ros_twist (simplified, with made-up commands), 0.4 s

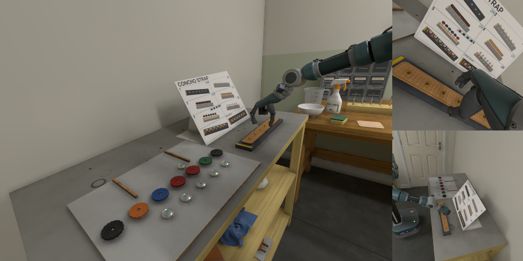R 408 -619 54, 3 3 -100, 98 -22 2, 56, tips 15 11 125, 24 83 126, 6 82 126, -10 40 65, -22 40 58. Base. Camera 283 194 352, 47 -80 -37, -88 -47 -9

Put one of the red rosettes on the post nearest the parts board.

twist: {linear: {x: 0.059, y: 0.185, z: 0.055}, angular: {x: 0.00, y: 0.00, z: 0.00}}
gripper: {position: 0.057}
thumb: {thumb_x: 0.000, thumb_y: 0.000, thumb_z: 0.000}
index: {index_x: 0.000, index_y: 0.000, index_z: 0.000}
middle: {middle_x: 0.000, middle_y: 0.000, middle_z: 0.000}
ring: {ring_x: 0.000, ring_y: 0.000, ring_z: 0.003}
little: {little_x: 0.001, little_y: 0.000, little_z: 0.004}
cmd_vel: {linear: {x: 0.000, y: 0.000}, angular: {z: 0.000}}
